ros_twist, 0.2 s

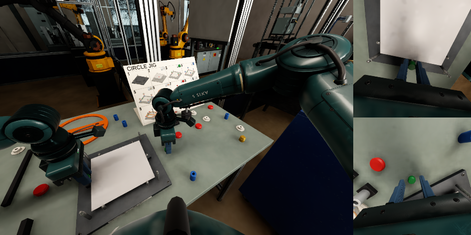R 420 36 880, 0 0 -100, -98 -18 0, 39. L 286 273 907, -1 0 -100, -86 -50 1, 21. Base. Head 0 38. Camera 115 0 1264, 79 0 -61, 0 -100 0

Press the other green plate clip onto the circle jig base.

right_twist: {linear: {x: -0.003, y: 0.004, z: -0.069}, angular: {x: 0.00, y: 0.00, z: 0.00}}
right_gripper: {position: 0.039}
left_twist: {linear: {x: -0.001, y: -0.005, z: -0.056}, angular: {x: 0.00, y: 0.00, z: 0.00}}
left_gripper: {position: 0.000}
cmd_vel: {linear: {x: 0.000, y: 0.000}, angular: {z: 0.00}}
head: {pan: 0.00, tilt: 0.00}
